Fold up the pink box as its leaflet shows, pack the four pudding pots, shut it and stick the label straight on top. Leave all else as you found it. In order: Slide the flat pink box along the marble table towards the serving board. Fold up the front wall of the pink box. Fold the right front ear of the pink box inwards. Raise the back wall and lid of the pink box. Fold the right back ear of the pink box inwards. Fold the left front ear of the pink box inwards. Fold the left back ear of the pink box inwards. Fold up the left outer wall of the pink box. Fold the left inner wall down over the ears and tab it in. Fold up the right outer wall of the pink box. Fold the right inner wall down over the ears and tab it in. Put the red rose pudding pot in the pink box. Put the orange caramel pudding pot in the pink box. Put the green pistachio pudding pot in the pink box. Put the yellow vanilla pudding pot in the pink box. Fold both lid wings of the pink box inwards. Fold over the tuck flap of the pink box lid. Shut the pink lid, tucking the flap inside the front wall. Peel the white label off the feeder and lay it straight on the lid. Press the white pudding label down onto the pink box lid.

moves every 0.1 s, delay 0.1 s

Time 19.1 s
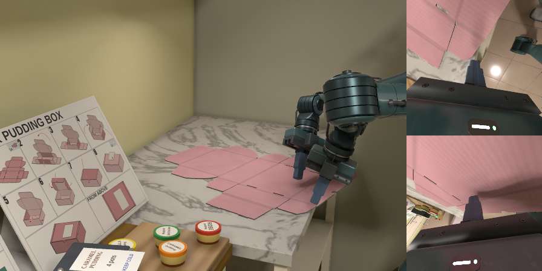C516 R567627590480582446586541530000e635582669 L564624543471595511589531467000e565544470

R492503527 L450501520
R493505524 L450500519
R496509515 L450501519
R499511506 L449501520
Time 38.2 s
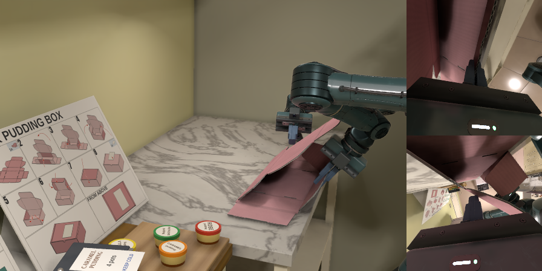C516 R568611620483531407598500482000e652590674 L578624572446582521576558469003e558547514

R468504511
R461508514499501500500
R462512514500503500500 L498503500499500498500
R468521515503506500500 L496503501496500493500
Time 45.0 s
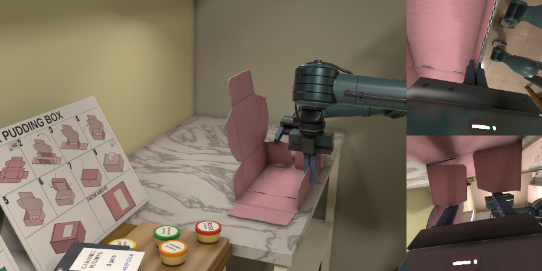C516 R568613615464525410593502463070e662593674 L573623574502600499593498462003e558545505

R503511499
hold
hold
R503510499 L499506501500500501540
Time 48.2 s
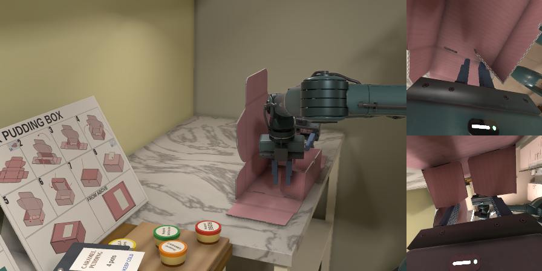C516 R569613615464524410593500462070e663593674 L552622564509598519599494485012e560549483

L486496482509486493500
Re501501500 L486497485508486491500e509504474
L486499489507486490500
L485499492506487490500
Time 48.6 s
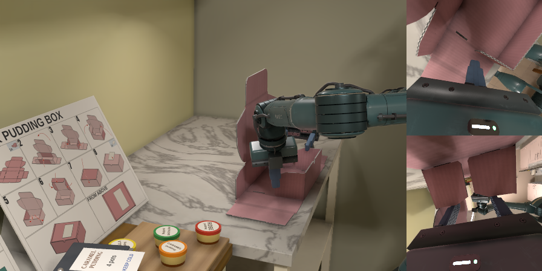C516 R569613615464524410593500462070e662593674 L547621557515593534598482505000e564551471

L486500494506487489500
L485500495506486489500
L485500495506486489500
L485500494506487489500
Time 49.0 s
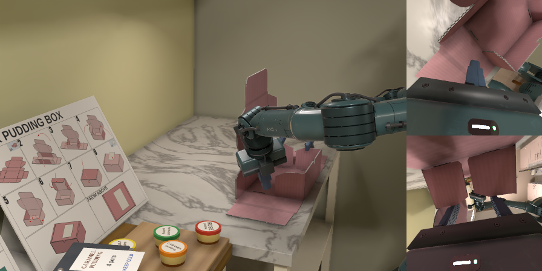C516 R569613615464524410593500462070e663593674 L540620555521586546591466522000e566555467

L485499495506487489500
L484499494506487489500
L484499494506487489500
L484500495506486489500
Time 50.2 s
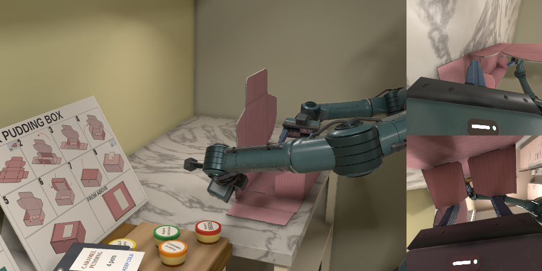C516 R569613615464524410593500462070e662593674 L520619552520556580540421546000e568567466

L487502513506488488500e500519509
L491501517506489487500e502519509
L504502523505490487500e503520506
L517502527504492488500e507519500
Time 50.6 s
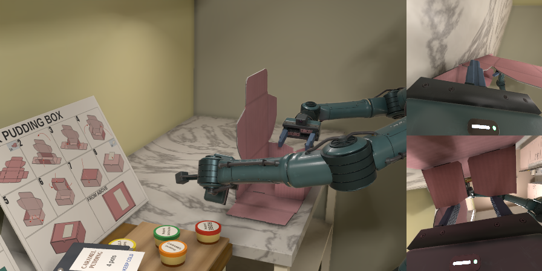C516 R569613615464524410593500463070e663593675 L517620559515545588517411543000e568575470

L527502517503493491500e514517486
L533503503502494495500
L536504499501493498500
L537505505500493500500
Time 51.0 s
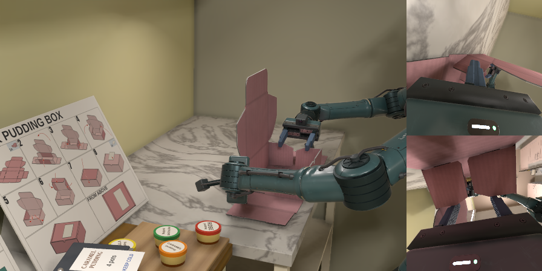C516 R569613615464524410593500463069e662593675 L530621563510541591505409541000e575579461

L534504515500493500500
L528504523500493500500
L518503530500494500500
L508502533500496500500
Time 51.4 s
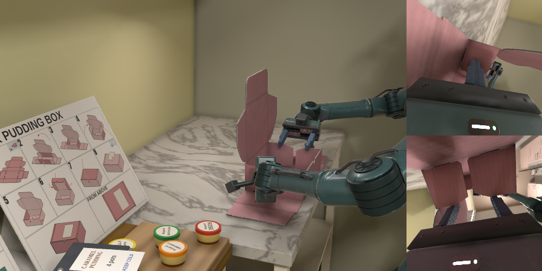C516 R569613615464524410593500463069e662593675 L542623572500541591500409541000e576579459

L499502532500497500500
L495502529500497500500
L496502518
L498501507
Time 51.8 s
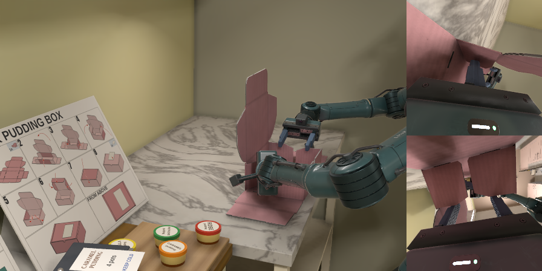C516 R569613615464524410593500463070e662593675 L541623584496541591499409541000e571580468

hold
hold
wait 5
L498497481499500499500e505493485
L498494461499501499500e513490470
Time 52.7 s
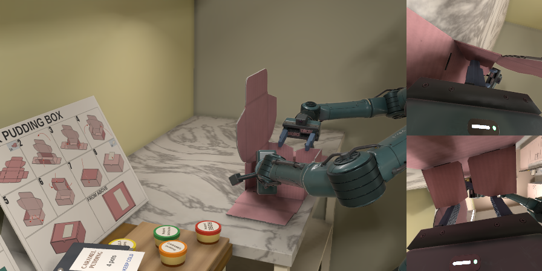C516 R569613615464524410593500463070e662593675 L541623583496541591499409541000e572579466

L498492452499502500500
L499493453498502500500
L498493454
R502509500 L496495453499501500500
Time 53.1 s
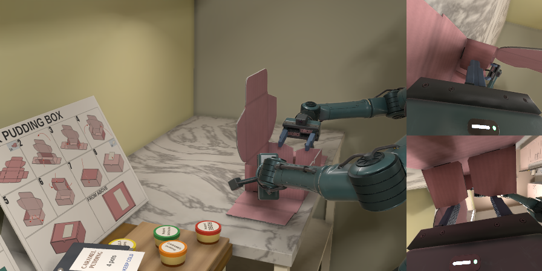C516 R569613615464524410593500463070e662593675 L541620563498543590499410543000e581574451

R503509502 L493497453499500500500
R504509504 L490500454498499500500
R505509506 L489502455498498500500
R505509506 L488502455e514485485
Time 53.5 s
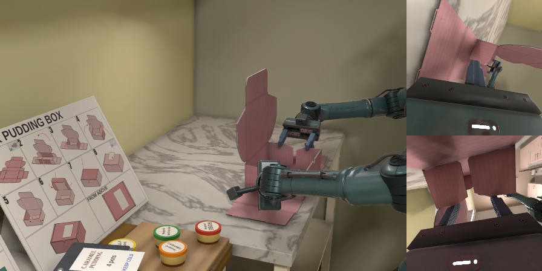C516 R569613616463524410593500462070e663593675 L538619542497545589499411545000e590569442

R505509506 L488502454499498500500
R505508506 L489502457498498500500
R505508505 L494502474
R504507505 L497501492
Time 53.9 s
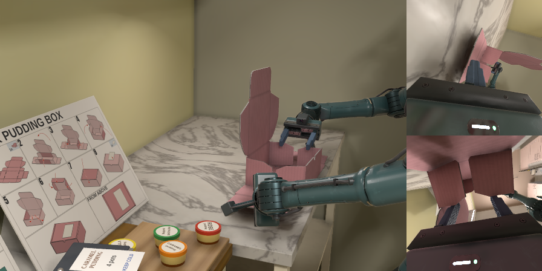C516 R570613618464524410593500462070e664592675 L534619523495547588498412547000e594564437

R503507504 L499500500
R502507502502500500500
hold
hold
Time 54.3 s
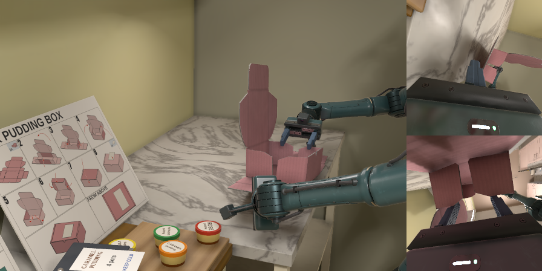C516 R571614619464525410593499463070e665592676 L534619523495547588498412547000e594564437

hold
hold
L500501501
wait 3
L499508501499500500500
L498516501497500500500
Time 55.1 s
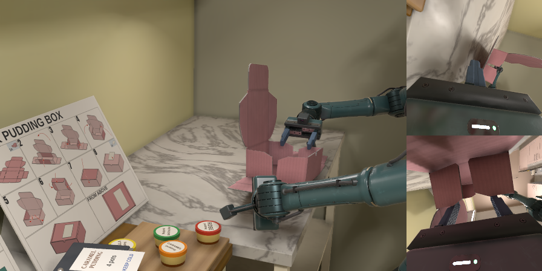C516 R571614619464525410593499463070e665592676 L534620523495548588498412547000e594565438

L497520501496501500500
L498518503497501500500
L504511513
L511502526
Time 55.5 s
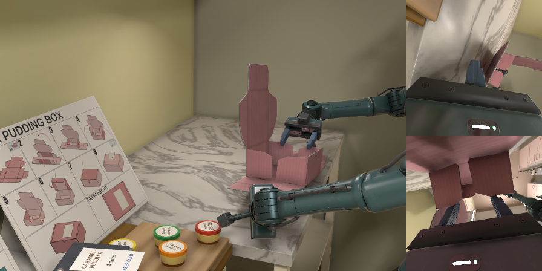C516 R571614619464525410593499463070e665592676 L533627524496551586498414551000e592568440

L513491530501502500500
L512482529504504500500
L511476526506506499500
L511475525507509499500
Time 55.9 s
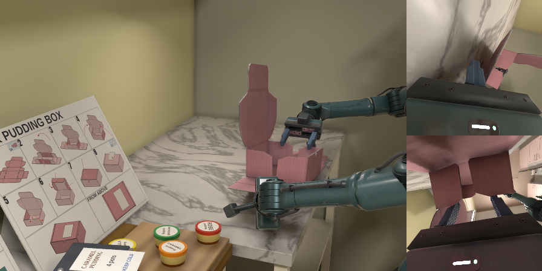C516 R571614619464525410593499463070e665592676 L538622537499548588500412548000e590569442

R499507497 L512481527507513499500
R498507493 L513489530507514499500e483512519
R497507490501501500500 L512498530507513499500e483514521
R497508488 L512505529507512499500
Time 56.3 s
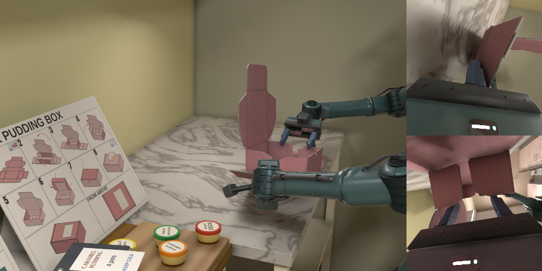C516 R570613618464525410593500462069e664592675 L543615548516539591507408538000e584574449

R497510488 L513507529506512498500
R496511490501500500497 L511506527504510498500
R497512491 L507504516502506499500
R497512491501500499497
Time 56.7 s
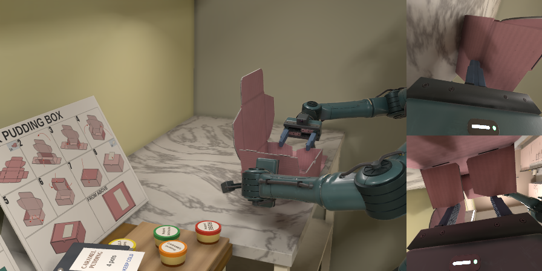C516 R569613614463524411592500461066e663593674 L548616559531531590510405529000e579580457

R496513491
R496512492
hold
R498512499
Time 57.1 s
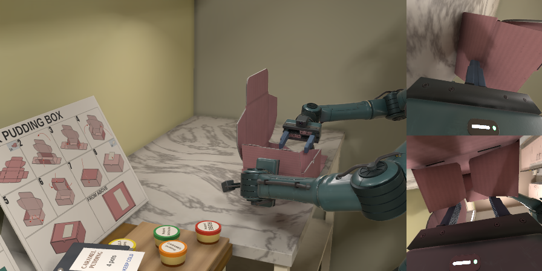C516 R568613610463524410592500462065e661594673 L548618559532531590510405529000e579580457

hold
L499501501
L499500502500500500520
L499497505500501500500
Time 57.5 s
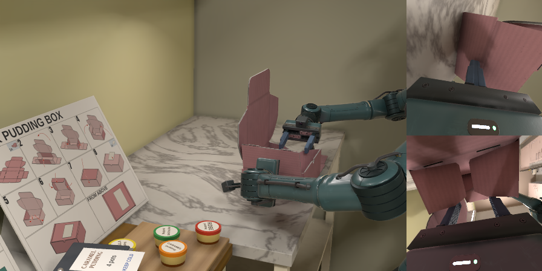C516 R568613610463524410593500462065e661594673 L548618559531531590511405529003e579580457

L499491509500502500538
L499489512500502500500
L499488512500502500540
L499489511500502500500
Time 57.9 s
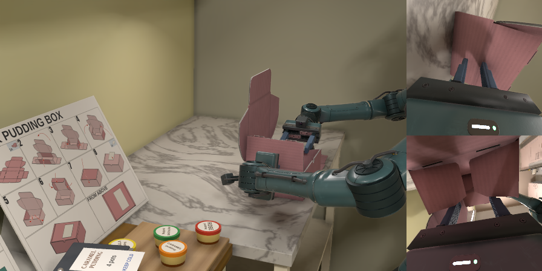C516 R568613610464524410593499462065e661594673 L548613564534532589512405529039e576580460

L500491511499502500524
L501496511493502502500
L503501511487501505500
L503503510484500507500e488479507
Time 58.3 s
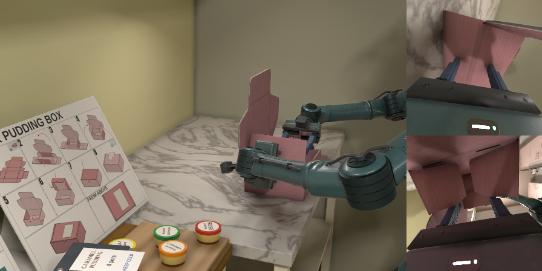C516 R568613610464524410593499462065e661594673 L549611568535541584516409538063e573576462

L504505509483500507500e487477509
L504504510483500507500
L504505510483501507500
L503506508483500509500
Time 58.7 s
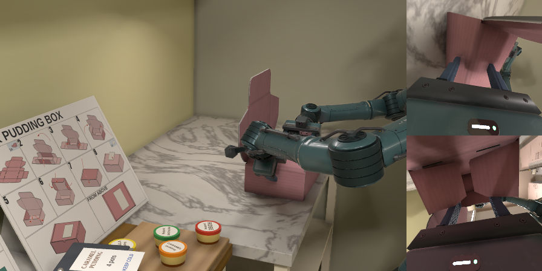C516 R568613610464524410593499462065e661594673 L550612571529564571524423559063e568567467

L503507506483500510500
L503508505485499511500
L503509504485499512497
L503510503486499512500
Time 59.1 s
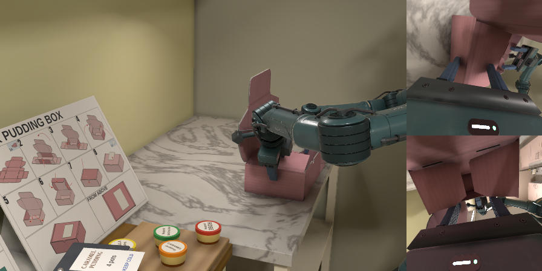C516 R568613610464524410593499462065e661594673 L551614573516582555534443575063e564560472

L503511503486499512495
L502513503486499513500
L502515503487499513496
L501519503488498513500e493490525
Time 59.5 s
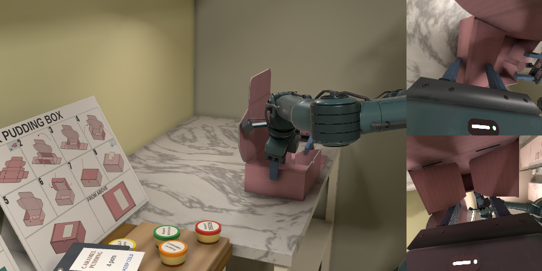C516 R568613610464524410593499462065e661594673 L551616573498593537540467585054e561554479

L499523503488497513496e493493526
L497523502489497514500
L496524502489497514496
L493519499489498513500
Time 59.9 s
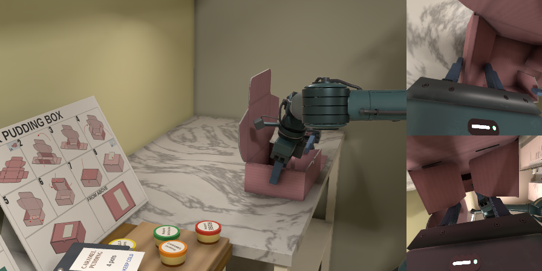C516 R568613610463524410593499462065e661595673 L550622572476595520541491591047e558551490

L491516498489498513496
L488511495488498513500
L488508494489499513496
L491505496493499508500
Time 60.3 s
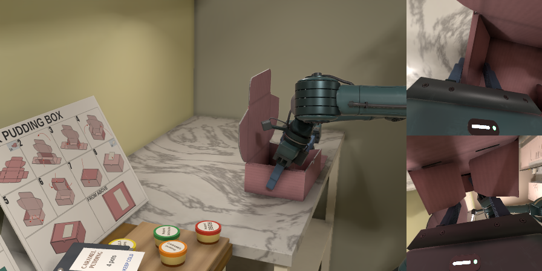C516 R568613610463524410593499462065e661595673 L547626571458591503538514591039e557550500

L495504499497500503497
hold
L498503501500500500496
hold
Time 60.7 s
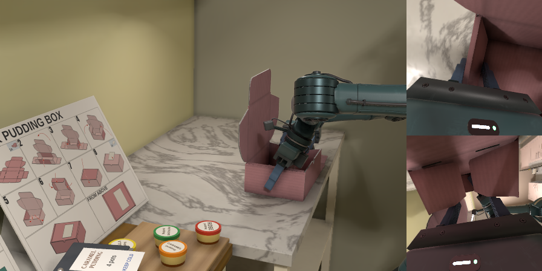C516 R568613610464524410593499462065e661595673 L546626570456590501538518591033e557550501

L498503502500500499496
hold
L499503503499500499496
hold
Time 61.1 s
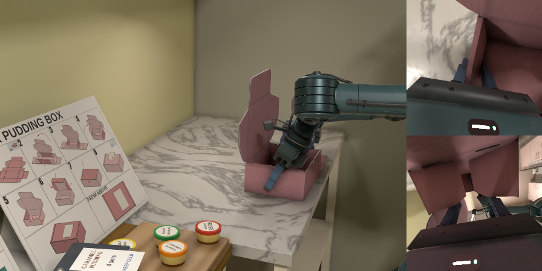C516 R568613610464524410593499462065e661595673 L546626569456590501537517591028e557550501

L499504504499500500496
hold
L500504505500500499496
hold
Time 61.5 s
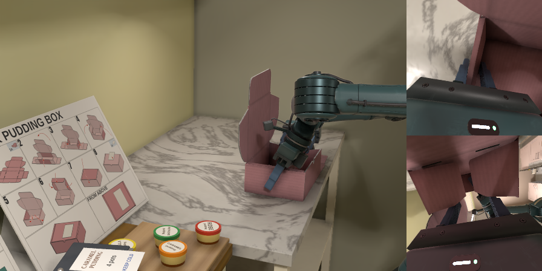C516 R568613610464524410593499462065e661595673 L545626569456590501537517591023e557550500

L500504506499500499496
hold
L500504507499500500496
hold
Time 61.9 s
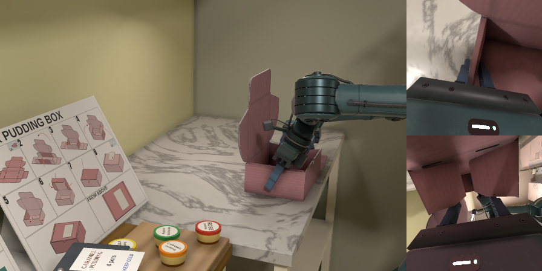C516 R568613610464524410593499462065e661595673 L545626569456590501537517591020e557550500

L501504507499500500496
hold
L501504508499500500496
hold
L501504508499500499496
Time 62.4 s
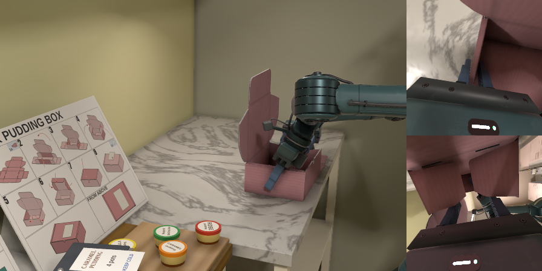C516 R568613610464524410593499462065e661595673 L545626568456590502537517591018e557550499

L501504508502500498505
L501504507504500497500
L501504506505500497505
L500503506506500497505
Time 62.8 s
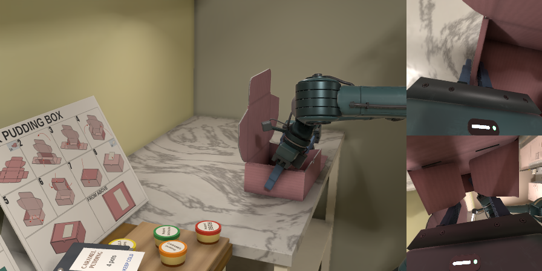C516 R568613610464524410593499462065e661595673 L545626569458591507538510592014e558551495

L500503505506500497505
L500503504506500497505e500500491
L499503503506500497505
L499503503506500497500
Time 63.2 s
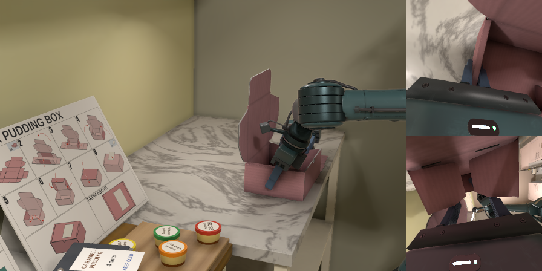C516 R568613610464524410593499462065e661594673 L545626569462591516539500592009e558551491

L499503503506500497505
L499503503505500497500
hold
hold
L497504501499500500500
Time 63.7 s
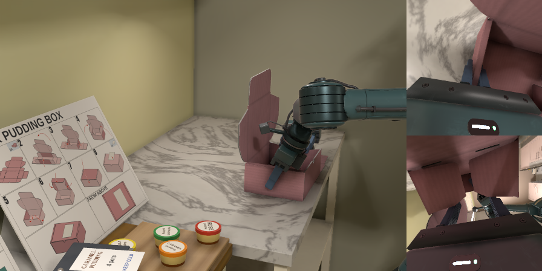C516 R568613610463524410593499462065e661594673 L546626570462591517538498592009e558552490

L496505500493501502500
L494506499489501504500
L493507498485500506516
L493509497485499506500
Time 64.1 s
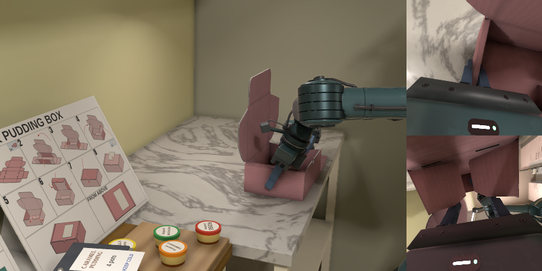C516 R568613610463524410592499462065e661594673 L545626569459591510540508591013e558551494

L495512498488499504500
L498511499493499502500
L499512499
L500513499498500500496
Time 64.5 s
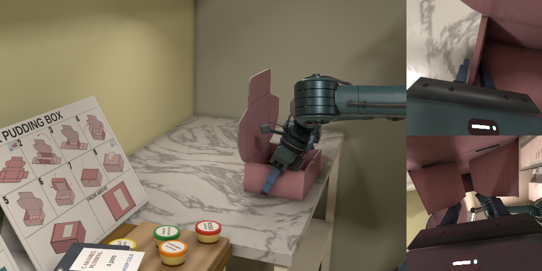C516 R568613610463524410592499462065e661594673 L544629569456590500538519590025e557552500

L500512500499500500500
L499511500500500501496
L499511500500500501496
hold
L499511500499500501496
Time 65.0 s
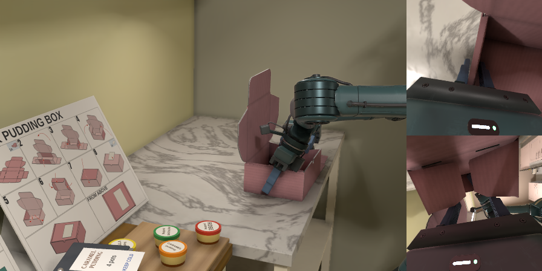C516 R568613610463524410592499462065e661594673 L544629569456590500539518590021e557552500

L499511500499500501505
hold
L499512499
L499515500
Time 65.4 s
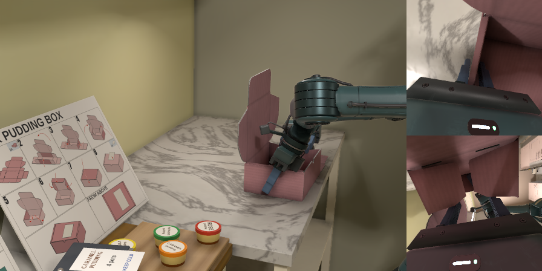C516 R568613610463524410592499462065e661594673 L544629569457590501539517590020e557552500

L499518500
L499521500
L499522499498499502510
L499522499498499502507
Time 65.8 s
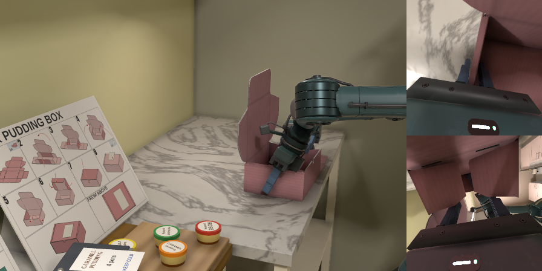C516 R568613610463524410592499462065e661594673 L544629569457590501539518590025e557552500

hold
hold
hold
hold
L498518499499499503496
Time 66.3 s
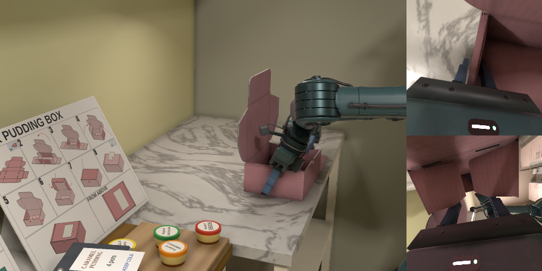C516 R568613610463524410592499462065e661594673 L544629569458591501539518590027e557552500

L498516499e500504506
L498513498498498503496
L498512498
L498511498498499503496
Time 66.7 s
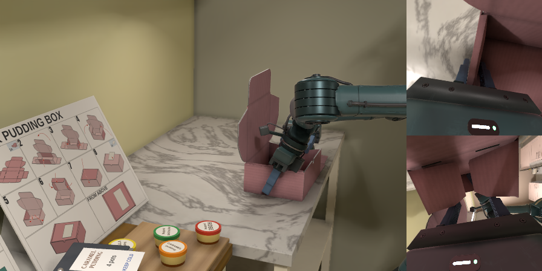C516 R568613610463524410592499462065e661594673 L544629569458591502540517590024e557552500

L498511498498499503505
L498513498
L498515499
L498518499498500503505
L498520499
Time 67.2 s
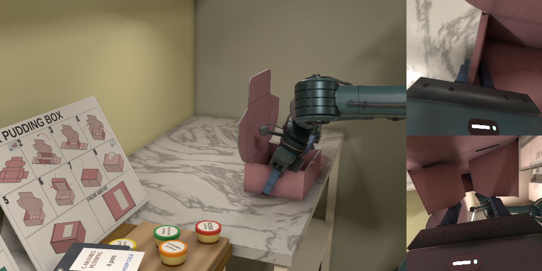C516 R568613610463524410592499462065e661594673 L544629569458591501539517591022e557552500

hold
hold
L498520499499500503510
L498520499499500503504
